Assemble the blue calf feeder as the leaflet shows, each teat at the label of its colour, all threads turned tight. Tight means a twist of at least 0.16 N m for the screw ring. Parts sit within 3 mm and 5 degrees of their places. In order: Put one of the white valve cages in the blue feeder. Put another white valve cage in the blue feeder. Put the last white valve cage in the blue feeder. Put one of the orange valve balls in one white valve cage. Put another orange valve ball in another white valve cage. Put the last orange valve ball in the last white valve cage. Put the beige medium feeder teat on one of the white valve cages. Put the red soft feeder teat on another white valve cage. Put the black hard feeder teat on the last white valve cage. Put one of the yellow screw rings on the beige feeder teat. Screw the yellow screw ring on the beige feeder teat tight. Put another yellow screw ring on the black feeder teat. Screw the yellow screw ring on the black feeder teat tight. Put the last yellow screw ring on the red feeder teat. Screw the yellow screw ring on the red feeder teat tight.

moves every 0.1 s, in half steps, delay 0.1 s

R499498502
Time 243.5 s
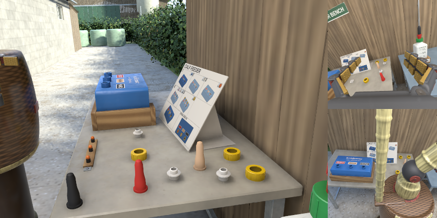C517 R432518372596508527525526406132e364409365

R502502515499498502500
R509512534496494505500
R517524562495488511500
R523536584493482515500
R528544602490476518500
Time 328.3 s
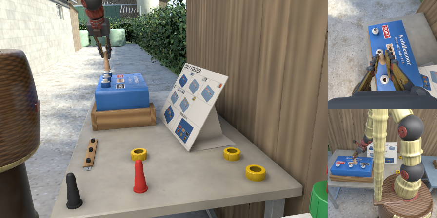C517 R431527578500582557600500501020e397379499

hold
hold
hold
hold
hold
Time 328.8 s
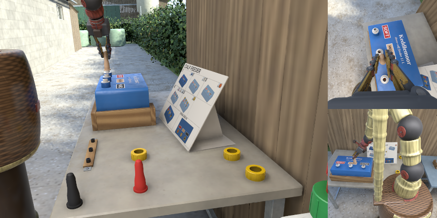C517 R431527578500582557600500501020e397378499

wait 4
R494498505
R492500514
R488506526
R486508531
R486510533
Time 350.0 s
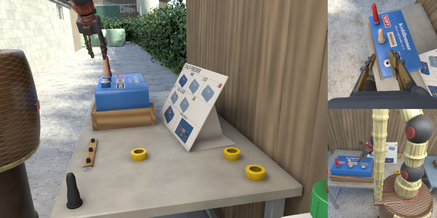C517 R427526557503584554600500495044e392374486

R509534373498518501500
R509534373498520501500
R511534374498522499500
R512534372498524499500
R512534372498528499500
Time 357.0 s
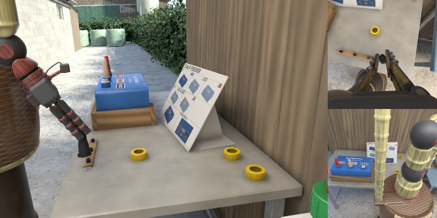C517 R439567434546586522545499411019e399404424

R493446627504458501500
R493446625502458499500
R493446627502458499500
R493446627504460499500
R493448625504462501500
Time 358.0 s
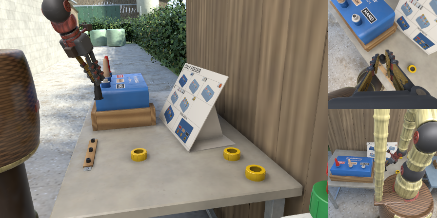C517 R437541501522586546591499458019e394381461

R495448626504474501500
R497450622504476501500
R498456610502480501500
R497466593502484501500
R499478566504490501500
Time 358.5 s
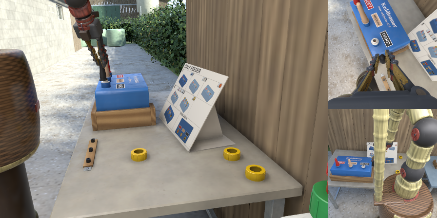C517 R436529533511586549598499479019e393374475

R500488542504494499500
R501492519
R499494504
R499496498500500500500
hold
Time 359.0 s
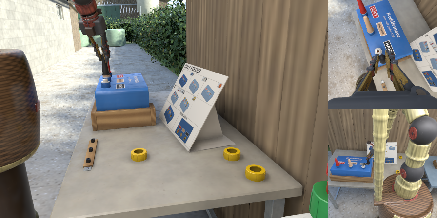C517 R436527543508586551599500484019e393374479

hold
hold
hold
R497496495
R498496493
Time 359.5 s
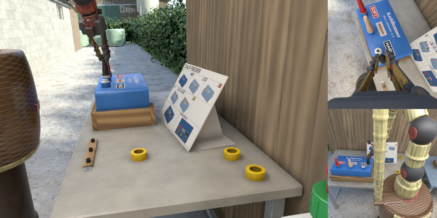C517 R437527543508586551599500484019e394374479

hold
hold
hold
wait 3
R496498507
R492500519
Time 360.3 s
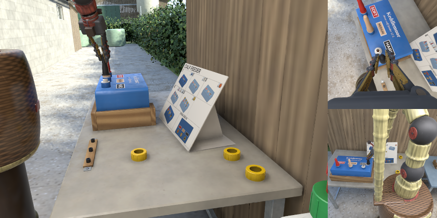C517 R437527543508586551599500484019e394374479

R489504528
R486508533
R485510535
R488512534
R487512528
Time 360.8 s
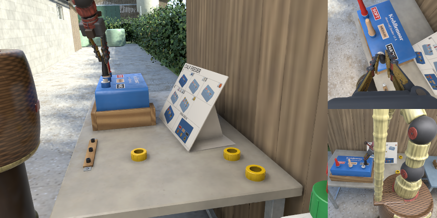C517 R434529551508586550599500484019e393376484

R491512522e508516528
R493510510e510514522
R497506503
R499504498
R499502496
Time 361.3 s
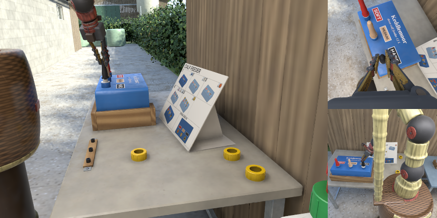C517 R432533556508586551599500484019e394379489

R497502495
R497500497500500500510
R498498499500500500503
R499500498
hold
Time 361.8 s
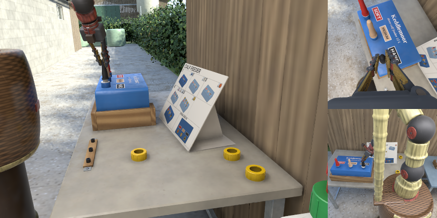C517 R433534556508586551599500484019e394380489

hold
R499502498
R499502498
R497504497
R498504499
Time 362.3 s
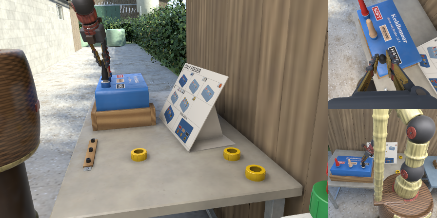C517 R433535556508586551599500485023e395381489

R499504498
R499504498500500500511
R497502495
hold
hold
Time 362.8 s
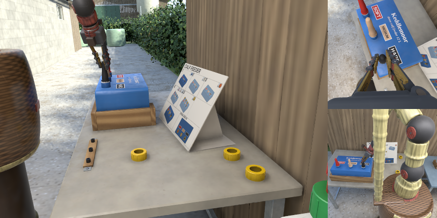C517 R433536556508586551599500484023e395382490

hold
hold
hold
hold
R499476498500500500538
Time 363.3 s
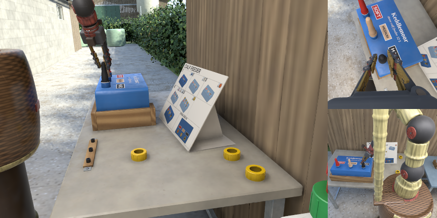C517 R432536556508586551599500484034e395382490

R502452494
R515434484500504500500
R533434468498508501500
R564454448496514501500
R590482429493520502500
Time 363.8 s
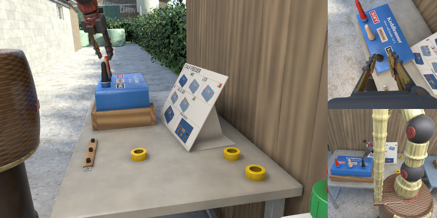C517 R437524552510586550598500481041e393373485

R604502419493524502500
R606512417493526502500
R605514417493526502500
R603514416493524502500
R601512414494522500500
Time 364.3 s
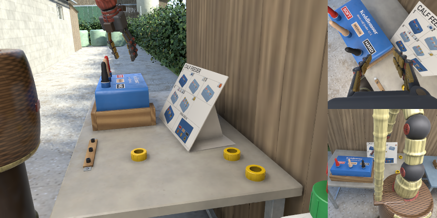C517 R464525532517589542592501460072e405372478

R603514414494522500500
R603514414493522502500
R605514417491522502500
R605514417491520502500
R605514417493520502500
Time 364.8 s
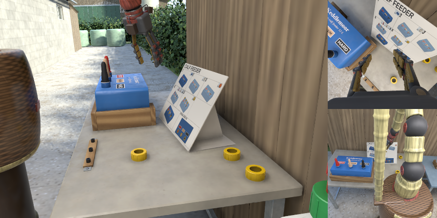C517 R491529510522592533583501444072e420377471

R603514414495518503500
R603514414495518503500
R603514414493516502500
R601514416493514502500
R602514418493514502500
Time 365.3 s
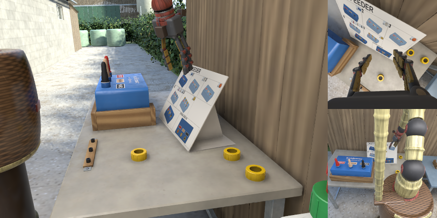C517 R518533488522594526574501432072e434386462

R602514418495514503500
R602514418495512503500
R600514417494510505500
R597518421493510502500
R589528427493510502500
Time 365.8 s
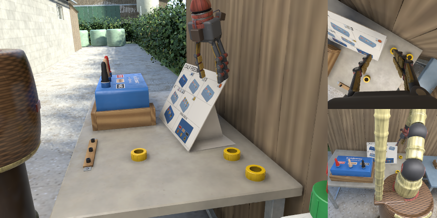C517 R545538466520596519566501425072e448401452

R569546446496506501500
R546568464498502501500
R522596484496500501500
R506616495495498503500
R497628503495496503500
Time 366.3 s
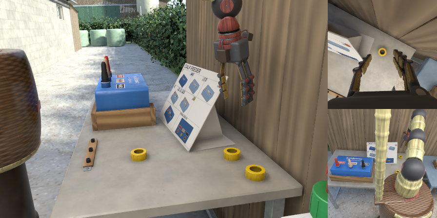C517 R559556455517597515564501423072e460424447

R494628505495496503500
R494616505495496503500
R494596505
R495568503498498499500
R493544502
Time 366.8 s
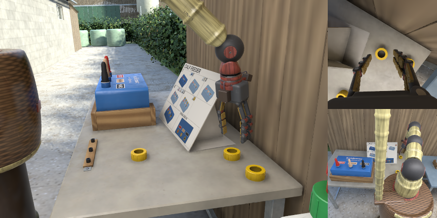C517 R559586455513598512566501425072e466450448

R495520503
hold
hold
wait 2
R497496503
R496494505
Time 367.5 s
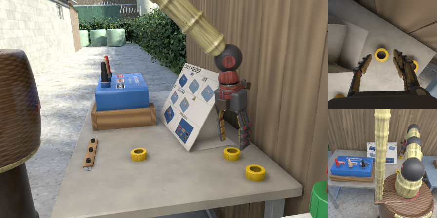C517 R559591455513598512566500425072e467456448

R494494505
hold
hold
R498496501
hold
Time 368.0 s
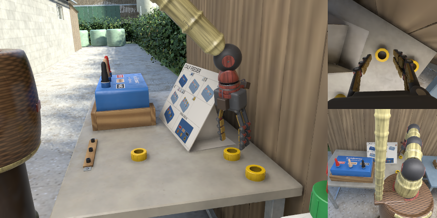C517 R558590456513598512566500425072e467455448

hold
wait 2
R495512503
R495528503
R493542502
R498538501
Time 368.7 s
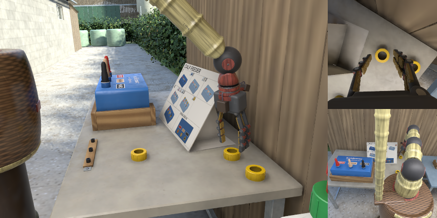C517 R558594456513598512566500425072e467458448

R495532503
R496518501
R496504501
hold
hold
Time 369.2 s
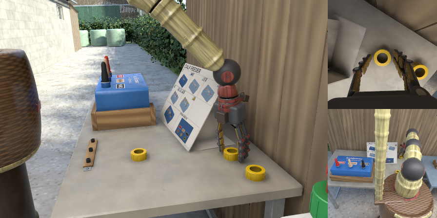C517 R558601456513598512566500425072e467465448

R498496501500500500474
hold
hold
hold
hold
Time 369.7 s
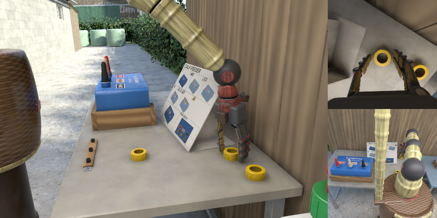C517 R558601456513598512566500425072e467466449

R496496501
hold
hold
hold
hold
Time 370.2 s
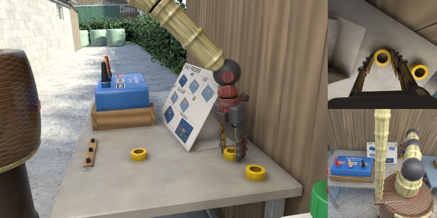C517 R558601456513598512566500425054e467466448

hold
R498496501500500500504
hold
hold
R496496501
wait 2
R496472501
R496446501
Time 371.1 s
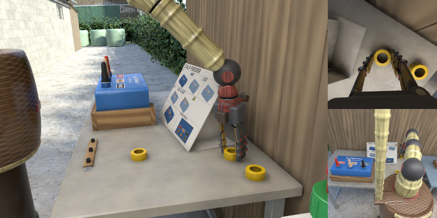C517 R558601456513598512566500425053e467466448

R499412502
R498394501
R499374502
R498364501
R498360501
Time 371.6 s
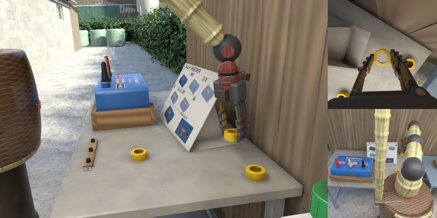C517 R558580456514598512566500425053e466446448

R497360503
R493360508
R484362518499498502500
R466374536499496502500
R446390555499494502500
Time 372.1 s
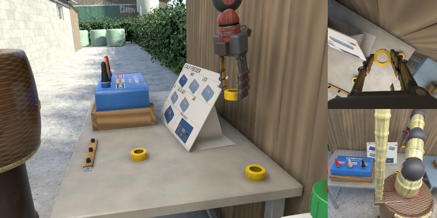C517 R557545457514598512566500425053e458420449

R426418574499492502500
R413442587499488502500
R405468594499486502500
R406480597500486500500
R403490598501486502500
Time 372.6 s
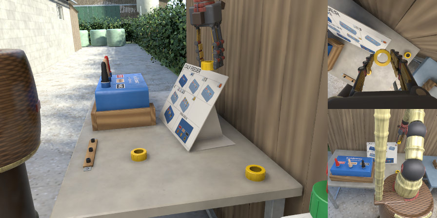C517 R539527476513598512572499431053e444397459

R402490596501484502500
R403490594501482502500
R403488594502482501500
R403488594502482501500
R405490594501482502500
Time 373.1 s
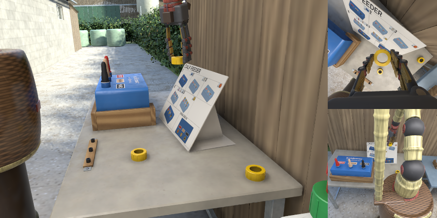C517 R514525502511598514581499442053e431386471

R405490594501480502500
R405490593501480502500
R405490593502480501500
R405490593502478501500
R403490592501478502500
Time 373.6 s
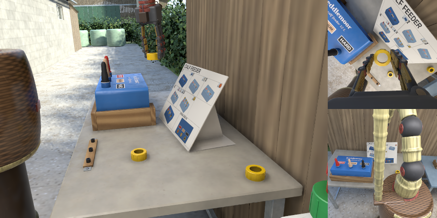C517 R490523528508598516590500457053e419379483

R405488593501478502500
R405488593502478501500
R405490593502476501500
R405488593502476501500
R407488593501478502500
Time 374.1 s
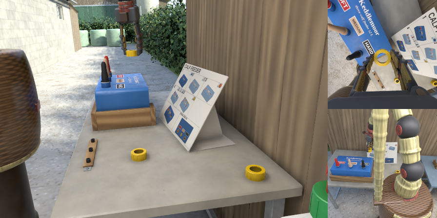C517 R465522553505599517597499476053e407377494

R407490593501478502500
R408492591502478501500
R416494583502480501500
R431496571502484501500
R451502550501488502500
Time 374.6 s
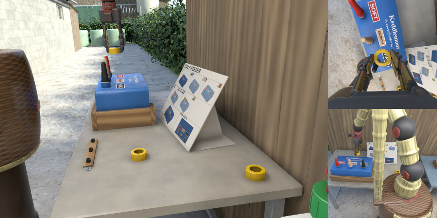C517 R441520577501599517600500495053e396377505

R468506530
R486502512502498501500
R495498503
R499496498502498501500
hold
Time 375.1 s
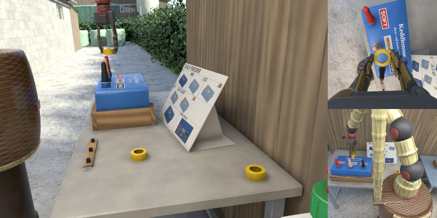C517 R434522586500599517600500501053e393379510

R499496498
hold
hold
R499496496
R500496492
hold
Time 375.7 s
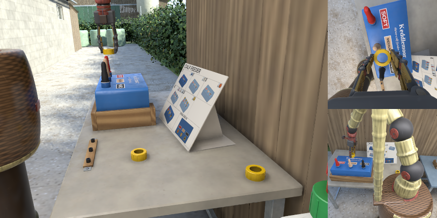C517 R434522585499598518600501502053e394379510

hold
hold
hold
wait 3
R490498505
R481502515
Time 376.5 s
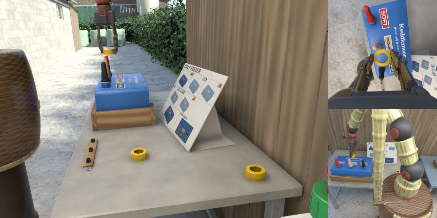C517 R434522585499598518600501501053e394379510

R472508523
R470514524
R472516523
R478514518
R487514509
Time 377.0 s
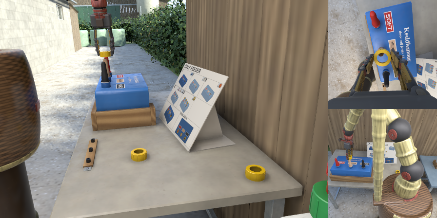C517 R428525592499598517600500501053e392382514

R494520498
R497532495
R499544496
R499554498
R498556499
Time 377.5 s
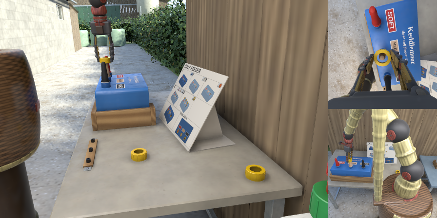C517 R427535592499598517600501502053e393386519

R499554498
R497548495
R497538495
R499530498
R499524498
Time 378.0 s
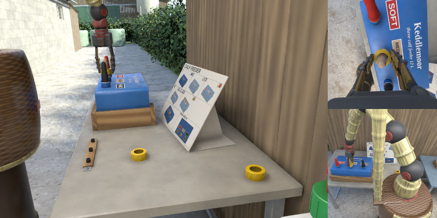C517 R427548593499598517600501501053e396395525

R499518498
R499512498
R499508498
hold
hold
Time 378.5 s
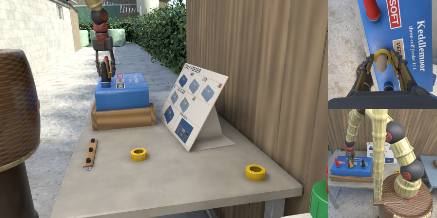C517 R427552593499598517600501502054e397398527

hold
R499502496
hold
R499496498500500500500
hold
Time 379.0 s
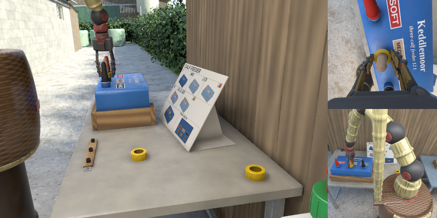C517 R427552593499598518600501501053e398399527

hold
hold
R499496498501500498516
hold
hold
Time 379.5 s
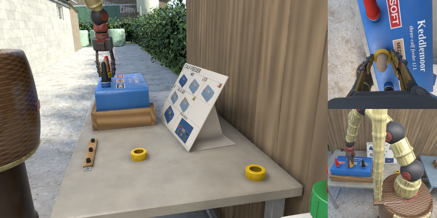C517 R427552593499599517600501501053e397398527

hold
hold
hold
hold
hold
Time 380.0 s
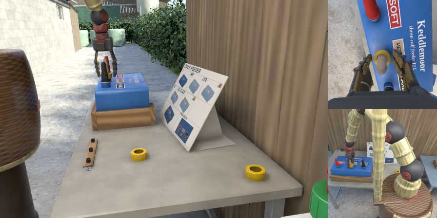C517 R427552593499599517600501501070e397398527

hold
R499498498498500501500
R499502498492500500500
R499502498486500498500
R497502497480498498500
R499500498480498498500
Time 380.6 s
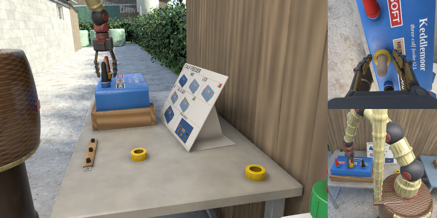C517 R427553593499599510600501502070e397400529

R501498498484496497494
R499498496490464497500
R499496496498424499500
R497496495499398502500
R499496496499392502500
